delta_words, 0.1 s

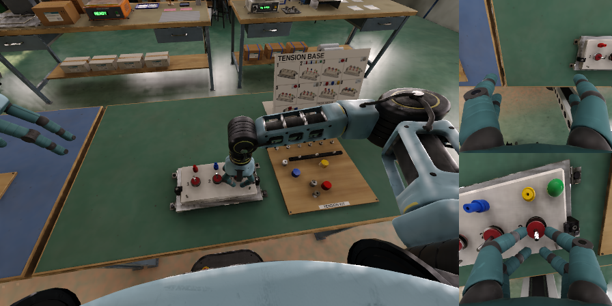R 30 505 250, 0 100 0, 100 0 -6, 23, tips 19 -19 131, 19 21 131, -19 14 129, -19 -15 130. L -400 260 202, 0 100 0, 99 0 13, 112, tips 19 66 131, 19 -66 131, -19 -66 131, -19 66 131. Base. Camera 571, 0 81 58, 100 0 0

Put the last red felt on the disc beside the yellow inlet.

R up 4 close 3t500500500i500500500m500501500r500499500 L right 0 tipaway 0 B500500500
